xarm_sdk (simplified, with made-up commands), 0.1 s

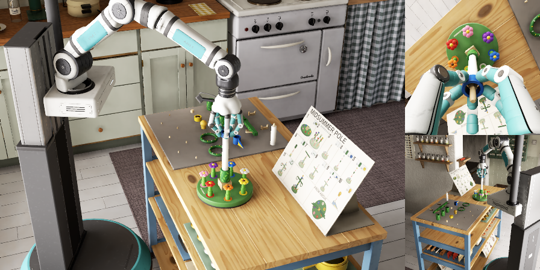R 655 -214 1057, -2 1 -100, 91 41 -1, 29, tips 0 -23 146, 22 -8 146, 14 18 146, -13 17 146, -20 -7 145. Base. Camera 740 -1981 2073, -8 86 -50, 100 9 -1
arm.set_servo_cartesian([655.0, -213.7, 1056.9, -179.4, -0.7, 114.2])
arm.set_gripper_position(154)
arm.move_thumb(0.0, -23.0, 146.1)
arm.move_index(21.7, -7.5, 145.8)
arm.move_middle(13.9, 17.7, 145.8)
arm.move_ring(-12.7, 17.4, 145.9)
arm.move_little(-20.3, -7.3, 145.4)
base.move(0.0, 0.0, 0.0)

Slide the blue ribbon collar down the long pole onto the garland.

arm.set_servo_cartesian([654.8, -213.5, 1043.9, -182.0, -0.9, 114.2])
arm.set_gripper_position(74)
arm.move_thumb(0.0, -16.6, 143.0)
arm.move_index(14.6, -5.5, 142.8)
arm.move_middle(6.9, 11.6, 141.7)
arm.move_ring(-5.6, 11.4, 141.9)
arm.move_little(-12.3, -5.3, 141.4)
base.move(-0.2, -0.1, 0.0)
